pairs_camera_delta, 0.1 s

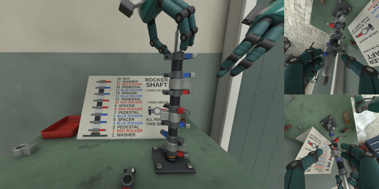R 205 -60 229, -56 78 27, -42 1 -91, 43, tips 0 -30 145, 12 29 146, -12 30 146. L 83 -119 239, 55 79 27, -42 -1 91, 46, tips 0 32 145, 12 -30 146, -12 -31 147. Base. Head 0 11. Camera 263, 0 -98 -19

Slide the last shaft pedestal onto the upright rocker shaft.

R: position x=+0 y=+0 z=+0 grip=+1 thumb thumb_x=+0 thumb_y=+0 thumb_z=+0 index index_x=+0 index_y=+0 index_z=+0 middle middle_x=+0 middle_y=+0 middle_z=+0 | L: position x=-35 y=-13 z=-10 rotation rx=+0.0 ry=+0.0 rz=+0.1 thumb thumb_x=+0 thumb_y=+0 thumb_z=+0 index index_x=+0 index_y=+0 index_z=+0 middle middle_x=+0 middle_y=+0 middle_z=+0 | base forward=+0 left=+0 turn_left=+0.0
